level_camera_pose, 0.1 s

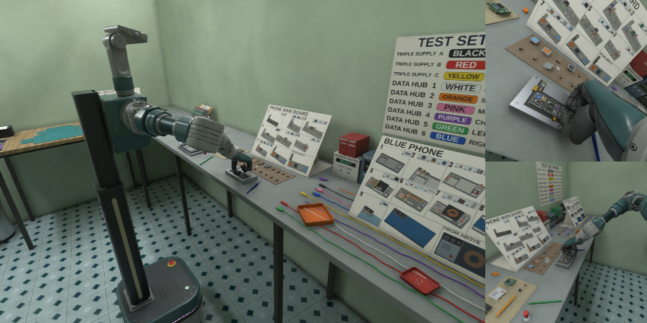R -28 543 1131, 3 100 4, 83 -4 55, 5, tips 17 32 106, 18 62 108, 7 43 74, -10 40 66, -21 40 59. Base. Camera 565, -2 39 92, 100 5 0
R493636533503600504583496555005t500500500i500500500m500500500r500500500l500500500 B500500500

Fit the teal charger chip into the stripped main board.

R493634532503600504583496555005i499499500m500500499l500500501
